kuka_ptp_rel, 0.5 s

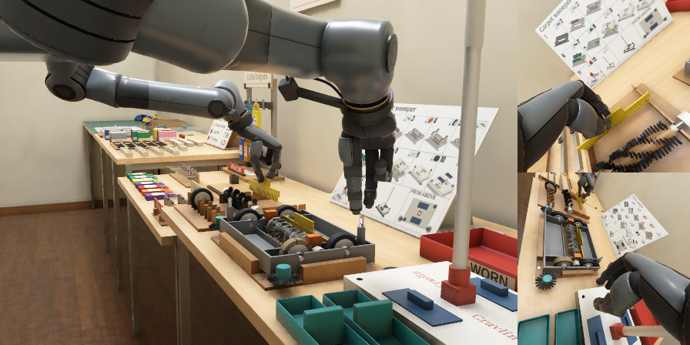R joints 1 64 -24 126 60 -52 -8, 463 -220 974, 0 -1 -100, 66 76 0, 26, tips 16 26 123, 25 68 125, 6 68 124, -13 40 66. L joints 2 52 -22 102 34 -50 28, 547 357 908, -4 -1 -100, -100 5 4, 0, tips 17 -38 123, 24 -53 124, 6 -53 124, -14 -43 56. Torso joints 796. Base. Camera 82 -846 1130, 34 93 -16, 94 -35 0

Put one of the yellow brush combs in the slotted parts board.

R: GRIP(26.6)
L: PTP_REL {A1 -3.50, A2 -1.99, A3 1.18, A4 0.53, A5 -6.83, A6 5.82, A7 1.53}
